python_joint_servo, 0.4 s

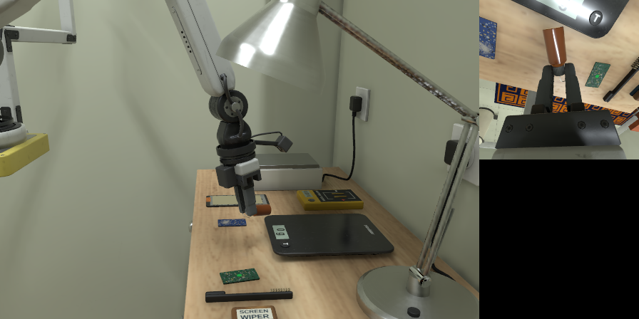R joints -8 43 115 -10 12 -13, 532 51 81, 18 -1 -98, 49 -87 10, 13. Camera 465 -629 359, 7 96 -26, 100 -8 0
arm.servo_j([-0.136, 0.743, 2.012, -0.169, 0.209, -0.223])
arm.gripper.move(0.013)

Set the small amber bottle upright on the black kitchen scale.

arm.servo_j([-0.176, 0.783, 1.859, -0.323, 0.433, -0.335])
arm.gripper.move(0.010)
